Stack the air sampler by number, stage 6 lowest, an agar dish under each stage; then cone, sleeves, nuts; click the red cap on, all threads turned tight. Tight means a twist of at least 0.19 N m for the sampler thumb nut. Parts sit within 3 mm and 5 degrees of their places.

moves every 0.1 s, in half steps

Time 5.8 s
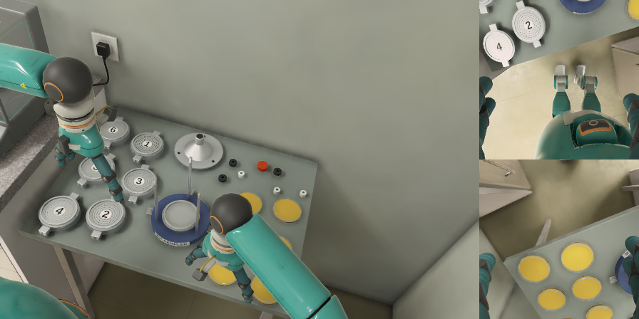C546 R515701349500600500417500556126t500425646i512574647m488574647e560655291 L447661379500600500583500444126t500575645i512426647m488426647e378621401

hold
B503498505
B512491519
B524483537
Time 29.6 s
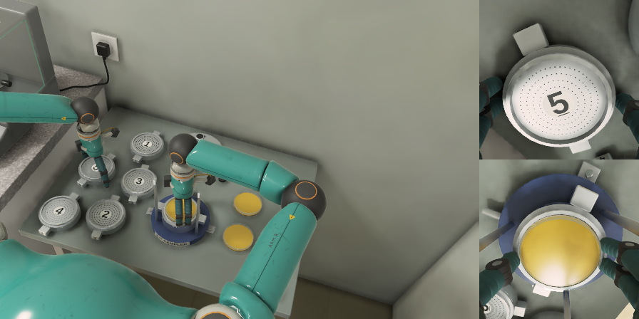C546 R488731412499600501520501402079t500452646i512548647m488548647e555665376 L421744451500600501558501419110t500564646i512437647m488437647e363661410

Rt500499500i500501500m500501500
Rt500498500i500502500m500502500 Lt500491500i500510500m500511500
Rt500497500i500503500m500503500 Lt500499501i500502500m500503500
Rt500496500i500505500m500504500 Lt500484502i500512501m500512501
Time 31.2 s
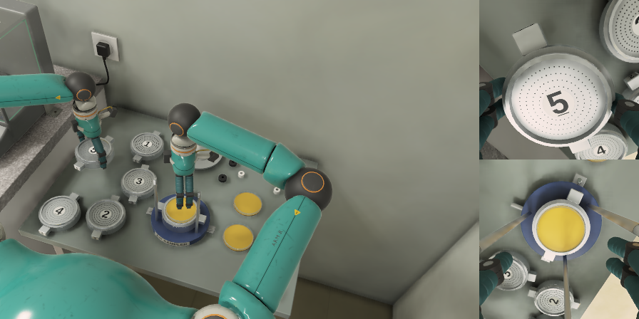C546 R488705412499600501520502402096t500443646i512556647m488556647e554653374 L422721450500600501562501421096t500557646i512444647m488444647e361654408

R504394502 L520404489497484501500
R523402508498504499500 L529406484499478502500
R545418516498508499500 L536412479499472502500
R574450527500514500500e524476476 L546418475500464500500
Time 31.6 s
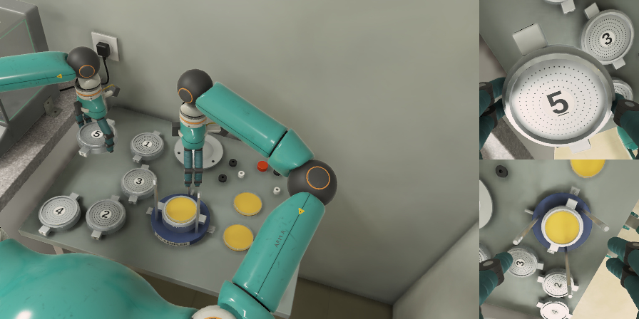C546 R495686415499600501516501401096t500443646i512556647m488556647e553644372 L429701446499600500575500434096t500557646i512444647m488444647e365646407

R594480536500518500500 L556426468500458500500
R603498540500520500500 L565436463500450500500
R603504540499520497500 L571448459499444502500
R601512539499520497500 L576460457500440500500e558464507
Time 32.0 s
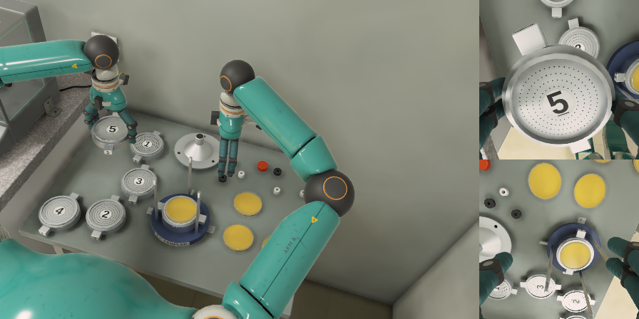C546 R516685424500600500501500400096t500443646i512556647m488556647e561645367 L443689438499600500594501467096t500557646i512444647m488444647e374639409

R595526536500520500500 L581470455500436500500e560462503
R586548532500518500500 L582482454498434499500
R573568528501516498500 L585488453498434499500
R550592520501510498500e522536495 L582500454500434500500
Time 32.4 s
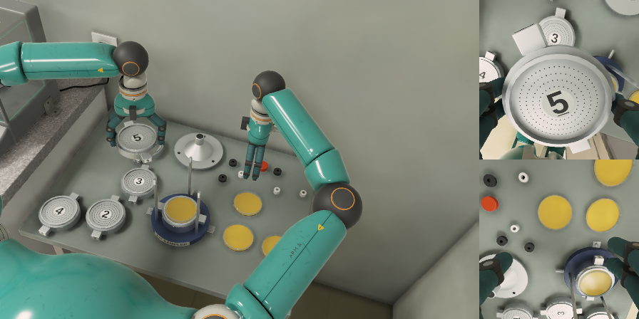C546 R534697430500600500488500401096t500443646i512556647m488556647e566651365 L461685429500600499599500514096t500557646i512444647m488444647e387632410

R529600513501506498500 L583504452500434500500
R514604504 L583510452500434500500
R506608501 L582512454500434500500e575478490
R502604501502500501500 L576514457500438500500e570478485
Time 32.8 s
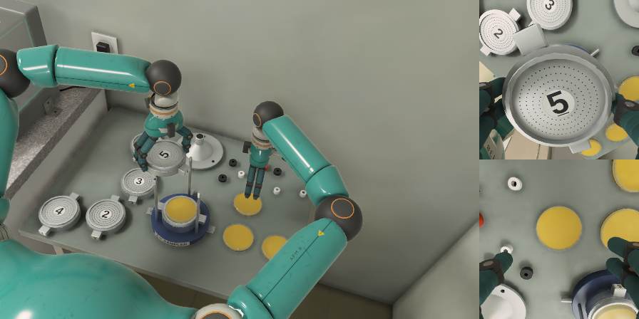C546 R537720431500600500487500401096t500443646i512556647m488556647e570661364 L479687419499600500581501559096t500557646i512444647m488444647e403628409

R500592500 L565512463500446500500
R498566499 L547508473500462500500
R498542499 L527504484500476500500
R497518501 L512502492
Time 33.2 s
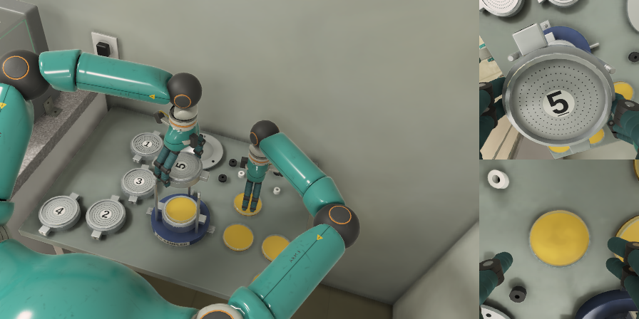C546 R537733431500600500487500401096t500443646i512556647m488556647e571668365 L488689414499600500564501577096t500557646i512444647m488444647e414626407

L503500497
L500500500501500498500
R500500500
hold
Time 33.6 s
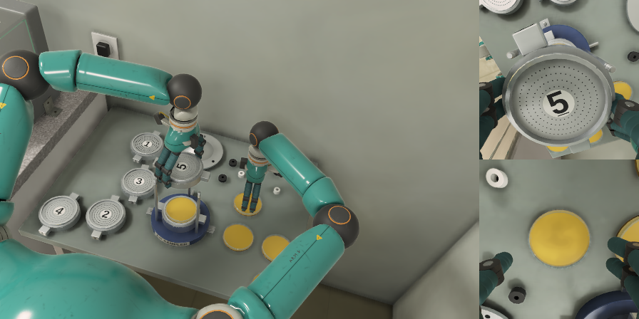C546 R536733431500600500487500401096t500443646i512556647m488556647e571668365 L488689414500600500563500577096t500557646i512444647m488444647e414626407

L500500500
R500502500 L500510500
R500504500 L501526498
R500512500 L501554498501500503500
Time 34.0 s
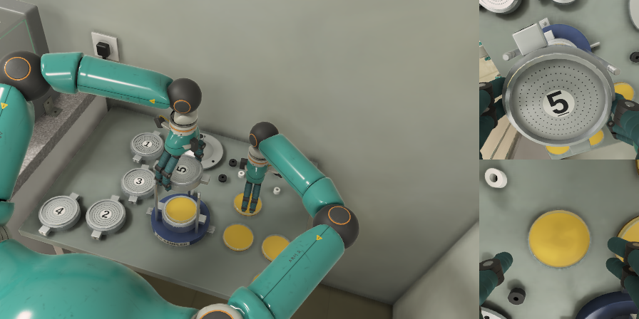C546 R536733431500600500487500401096t500443646i512556647m488556647e571669365 L488693413500600500564500577096t500557646i512444647m488444647e414627407

R500516500 L501576498
R501524498e499504502 L498594499
R498528499 L500600500
R498528499499502502500 L500602500
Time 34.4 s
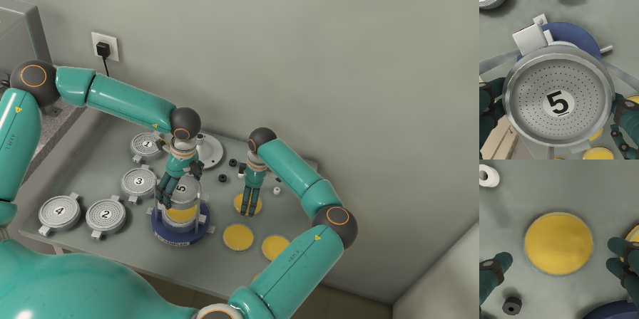C546 R536739431500600500487500401096t500443646i512556647m488556647e571670365 L488714413499600501564500577096t500557646i512444647m488444647e417634411

R500528500 L500596500e518536514
R501524498 L500576500
R501518498 L498554499
R498514499 L498536499
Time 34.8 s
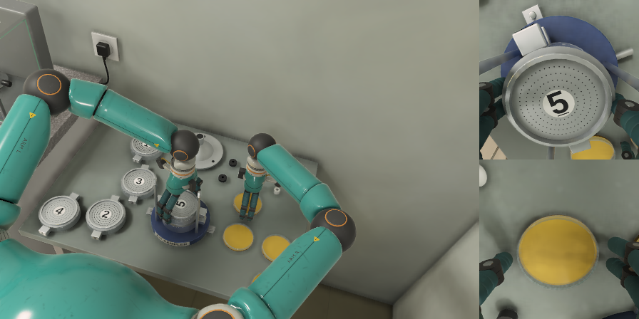C546 R536743431499600500486500401096t500443646i512556647m488556647e571673365 L488729413499600501564500577096t500557646i512444647m488444647e420641414

R500508500 L500522500
L500510500
L500502500
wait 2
Rt500508500i500492500m500492500 Lt500482501i500515501m500516501
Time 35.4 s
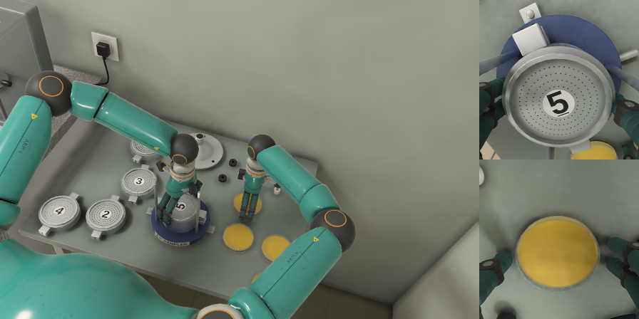C546 R536744431499600500486500401096t500443646i512556647m488556647e571673365 L488731413499600501564500577096t500557646i512444647m488444647e420642415

Rt500511500i500488500m500488500 Lt500501500i500500501m500500501
Ri500488500m500488500 Lt500501500i500498500m500498500
Rt500506499i500495500m500495500 Lt500502500i500497500m500497500
Rt500496500i500499500m500499500 Lt500503500i500497500m500497500
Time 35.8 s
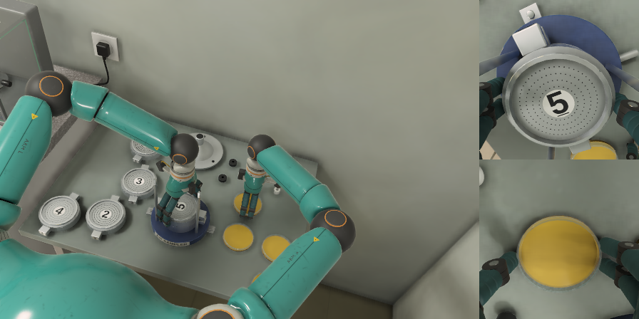C546 R536744431499600500486500401080t500450646i512547647m488548647e571673365 L488731413499600501564500577102t500560645i512441647m488441647e420643415

Rt500501500i500497500m500497500 Lt500508500i500493500m500493500
Rt500505500i500495500m500494500
Rt500507500m500495500 Lt500504500i500497500m500497500
Rt500511500i500492500m500492500
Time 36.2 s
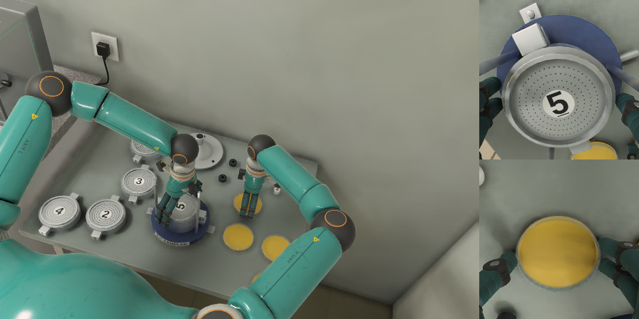C546 R536744431499600500486500401079t500450646i512546647m488547647e571673365 L488731413499600501564500577116t500567645i512435647m488435647e420643415

Rm500491500
R500498500 L500492500
R500492500 L500480500
R500482500 L500454500
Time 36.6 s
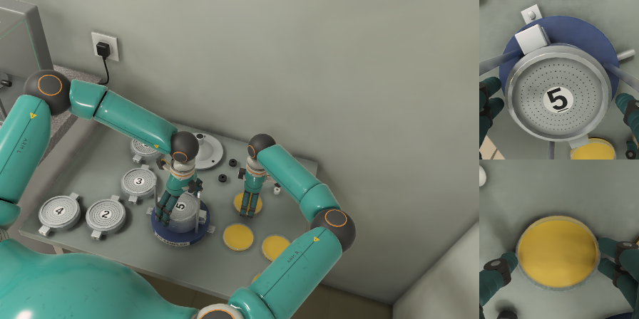C546 R536743431499600500486500401079t500450646i512545647m488546647e571673365 L488728413499600501564500577115t500567645i512435647m488435647e420642414

R498470499 L500426500
R498456499 L500404500
R498446499 L500394500
R497438501 L498388499500502500500
